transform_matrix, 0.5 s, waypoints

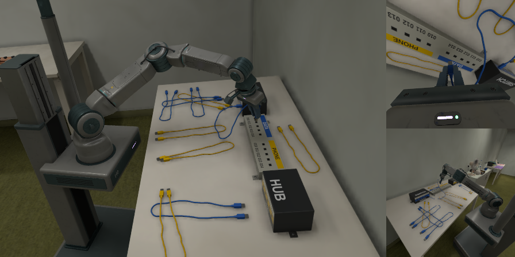R 704 163 138, 24 25 -94, -73 68 -1, 13. Base. Camera 753 -987 816, -22 81 -54, 97 21 -8
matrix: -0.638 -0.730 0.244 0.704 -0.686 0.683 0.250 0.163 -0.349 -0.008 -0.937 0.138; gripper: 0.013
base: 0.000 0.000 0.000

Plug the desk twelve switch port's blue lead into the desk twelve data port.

matrix: -0.739 -0.306 0.600 0.698 -0.240 0.952 0.190 0.210 -0.630 -0.003 -0.777 0.133; gripper: 0.000
